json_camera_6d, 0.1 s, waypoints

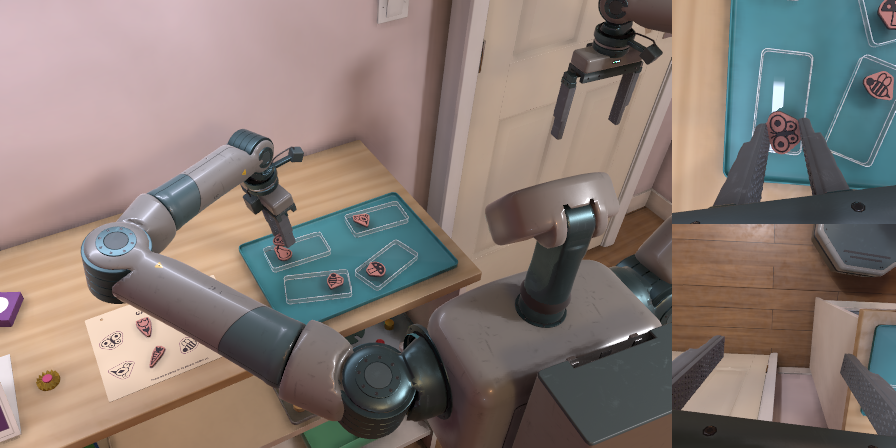R 502 -200 1322, 0 73 68, -93 25 -27, 128. L -114 24 1426, 18 62 77, 63 53 -57, 33. Base. Camera 1073, 0 -73 -68
{"right": {"position": [0.502, -0.200, 1.322], "rotation": [0.364, 0.634, -0.682, -0.931, 0.249, -0.266], "gripper": 0.128}, "left": {"position": [-0.114, 0.024, 1.426], "rotation": [0.755, -0.585, 0.296, 0.632, 0.528, -0.568], "gripper": 0.033}, "base": [0.000, 0.000, 0.000]}

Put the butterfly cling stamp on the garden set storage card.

{"right": {"position": [0.501, -0.200, 1.321], "rotation": [0.364, 0.635, -0.681, -0.931, 0.250, -0.265], "gripper": 0.128}, "left": {"position": [-0.150, 0.038, 1.406], "rotation": [0.767, -0.581, 0.271, 0.612, 0.537, -0.581], "gripper": 0.023}, "base": [0.000, 0.000, 0.000]}
